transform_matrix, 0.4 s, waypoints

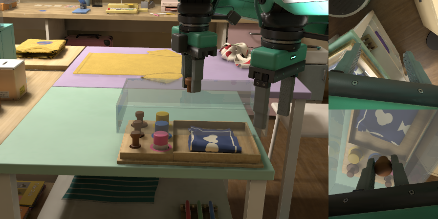R 500 -81 150, 0 0 -100, -41 91 0, 27. L 388 129 160, 0 0 -100, 73 68 0, 74. Base. Camera 640 801 424, -9 -93 -35, -100 8 2
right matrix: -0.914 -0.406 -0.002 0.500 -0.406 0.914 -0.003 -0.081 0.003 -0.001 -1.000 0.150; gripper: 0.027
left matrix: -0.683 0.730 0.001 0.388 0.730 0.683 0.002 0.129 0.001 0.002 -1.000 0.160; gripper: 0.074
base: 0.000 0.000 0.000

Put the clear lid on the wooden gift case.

right matrix: -0.911 -0.413 -0.004 0.501 -0.413 0.911 -0.003 -0.082 0.005 -0.002 -1.000 0.110; gripper: 0.000
left matrix: -0.683 0.730 0.001 0.388 0.730 0.683 0.003 0.129 0.002 0.003 -1.000 0.160
